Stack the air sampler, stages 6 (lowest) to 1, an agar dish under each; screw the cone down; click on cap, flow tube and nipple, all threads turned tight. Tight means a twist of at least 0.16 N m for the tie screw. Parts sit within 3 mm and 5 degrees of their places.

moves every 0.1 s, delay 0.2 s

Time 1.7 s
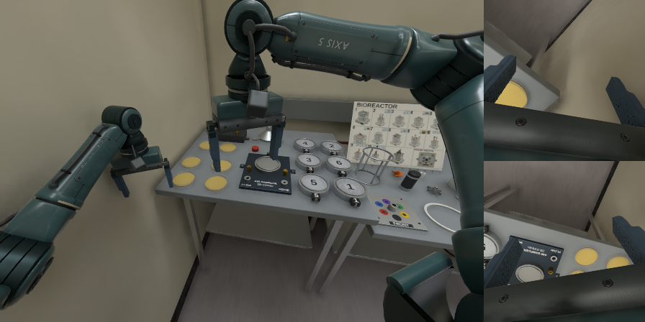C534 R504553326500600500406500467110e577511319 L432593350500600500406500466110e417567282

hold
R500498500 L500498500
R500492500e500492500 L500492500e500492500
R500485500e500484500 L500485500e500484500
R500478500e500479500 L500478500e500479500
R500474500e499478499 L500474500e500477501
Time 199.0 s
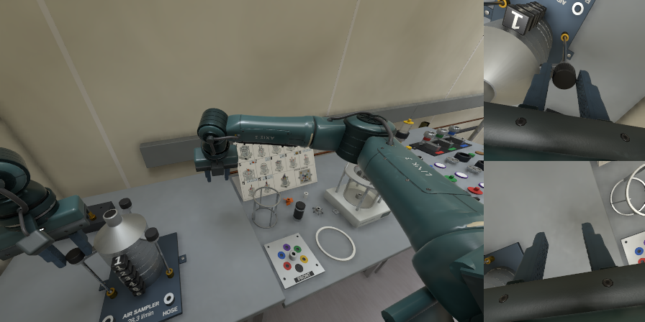C534 R483591361494594534598500518042e560541330 L415592301499600502425501433032e373528238

L500500500500441499500
L500500500500441500500e501495500
L500500500500442500500
L501500500500442499500
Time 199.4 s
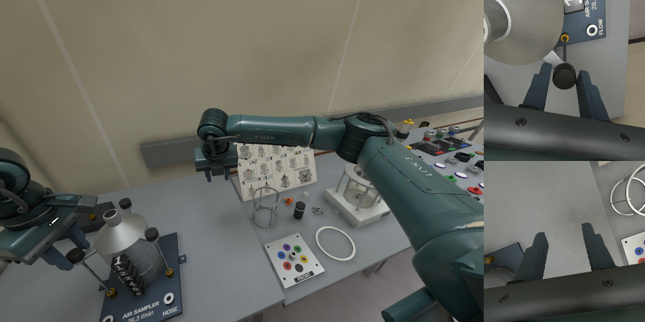C534 R483591361494594534598500518042e560541330 L415592301499600502504502400032e374527238

L500500500500441499500
L499500500500441500500e501495500
L500500500500442500500
L501500500500442500500
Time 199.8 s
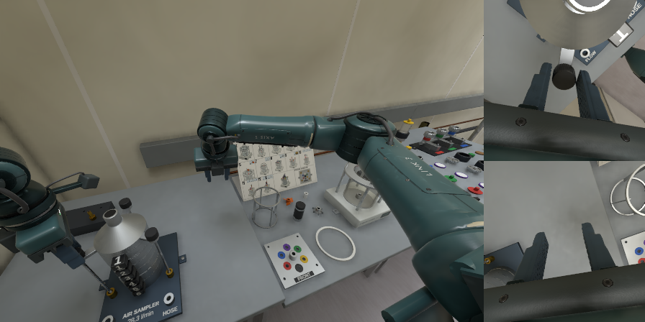C534 R483591361494594534598500518042e560541330 L415592301500600502579502438032e374526238

L500500500500441500500e501496500
L499500500500445500488
L500500500500467499500
L501500500500494499500
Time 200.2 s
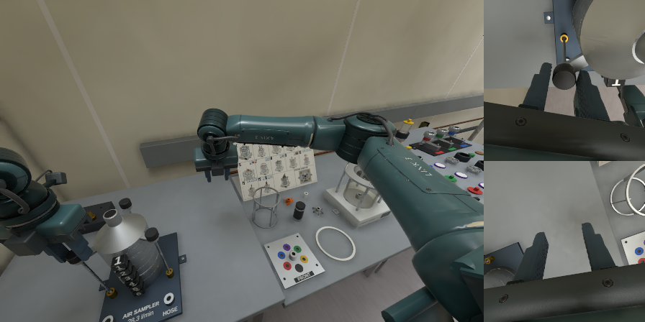C534 R483591360494594534598500518042e560541330 L415592301499600502596500528026e374524238

L500500500500524500500
L500500500500547500500e501501502
L500500500500557500492
L500500500500558500500
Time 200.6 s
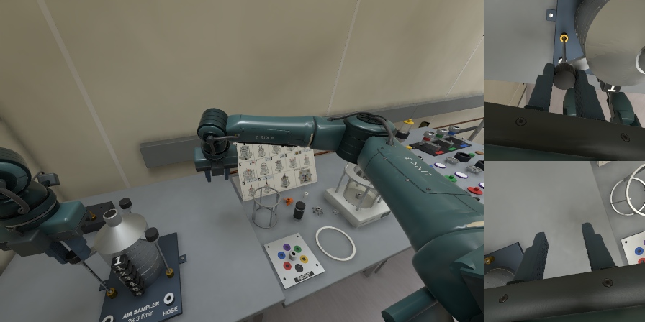C534 R483591360494594534598500518042e560541330 L415592301499600502599501514025e374524238

L500500500500558500500
L500500500500558501500e500502501
L500500500500557501500
L500500500501558500500
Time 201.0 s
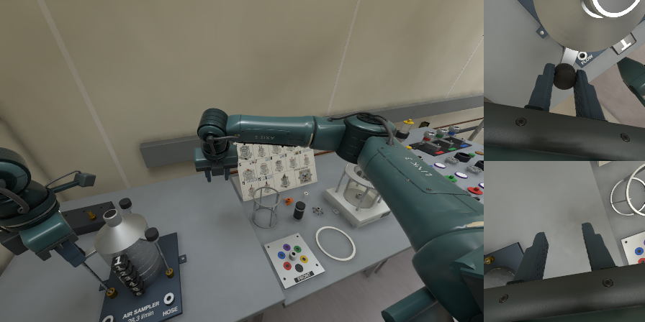C534 R483591361494594534598500518042e560541330 L415592301500600502575501434024e374526238

L500500500501558500500e500501500
L500499500501558501500
L500499500501558501500
L500499500501558500500
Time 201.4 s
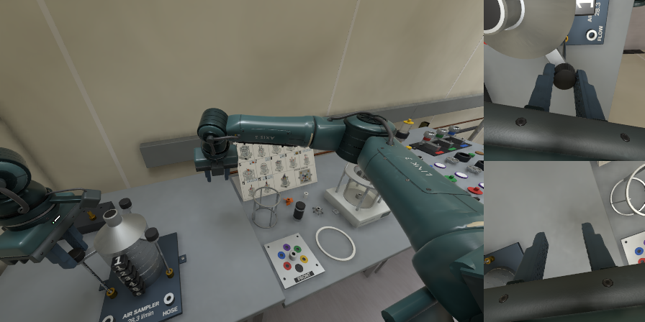C534 R483591361494594534598500518042e560541330 L415592301500600502499502400024e374527238

L500499500501558500500e501501501
L500499500501556500500
L500499500501549500500
L500499500501542500500
